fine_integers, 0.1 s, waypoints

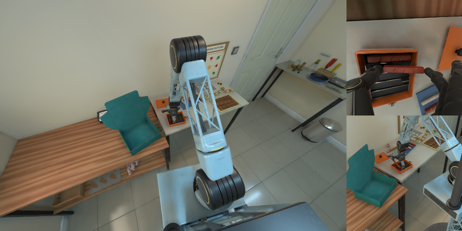R 728 37 48, 30 0 -95, 95 3 30, 108, tips 0 -67 176, 30 119 162, 0 64 178, -30 114 166. Camera 15 186 918, 62 -14 -77, -22 -98 0
72773,3668,4807,20285,20822,3130,10799,0,-6722,17588,3034,11877,16212,0,6407,17820,-3034,11445,16572

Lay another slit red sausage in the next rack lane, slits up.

75920,3977,6807,20401,20748,3128,13885,0,-8384,17605,3034,12446,15732,0,8062,17836,-3034,12358,15856
